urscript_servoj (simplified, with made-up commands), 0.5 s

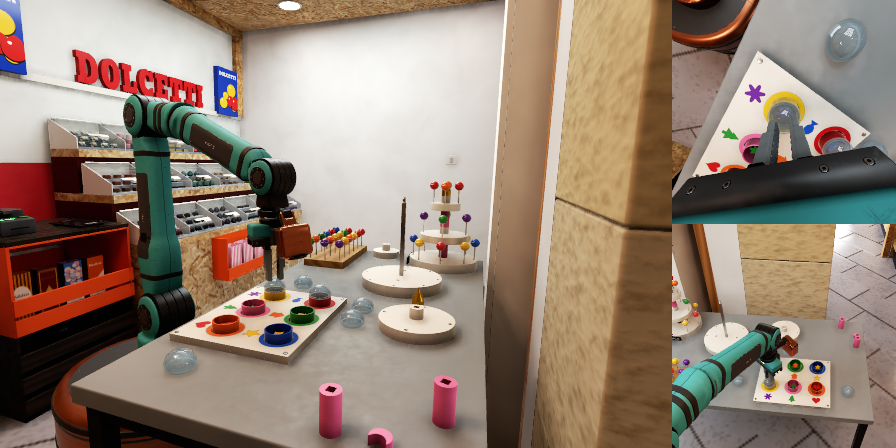R joints -3 -8 120 0 67 25, 548 26 848, 1 0 -100, 37 93 1, 16. Camera 1222 -545 1101, -64 75 -15, 76 65 1
servoj([-0.0533, -0.1417, 2.0965, 0.0014, 1.1765, 0.4362])
rq_move(218)

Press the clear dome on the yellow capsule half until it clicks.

servoj([-0.0689, -0.1527, 2.0755, -0.0016, 1.2170, 0.4531])
